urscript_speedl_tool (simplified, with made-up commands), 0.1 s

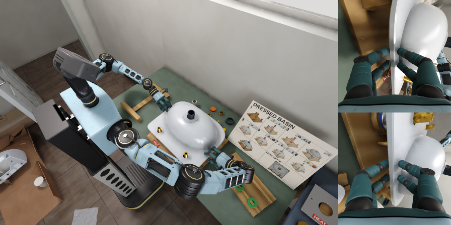R 154 898 357, -57 52 64, -36 -85 37, 17, tips 19 -18 131, 19 15 129, -19 14 128, -19 -18 131. L -69 897 671, 61 45 -65, 29 -89 -34, 16, tips 19 12 128, 19 -20 131, -19 -19 132, -19 14 129. Base. Camera 1013, -6 81 58, 100 7 0

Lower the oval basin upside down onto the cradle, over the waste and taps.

right: speedl(in_tool([0.003, -0.021, -0.032, 0.00, 0.00, 0.00]), a=5)
right: rq_move(190)
right: set_thumb([0.000, -0.026, 0.000])
right: set_index([0.000, 0.046, 0.009])
right: set_middle([0.000, 0.048, 0.012])
right: set_ring([0.000, -0.030, 0.000])
left: speedl(in_tool([-0.001, -0.020, -0.031, 0.00, 0.00, 0.00]), a=5)
left: rq_move(197)
left: set_thumb([0.000, 0.051, 0.015])
left: set_index([0.000, -0.015, 0.000])
left: set_middle([0.000, -0.024, 0.000])
left: set_ring([0.000, 0.055, 0.006])
set_base([0.000, 0.000, 0.00])
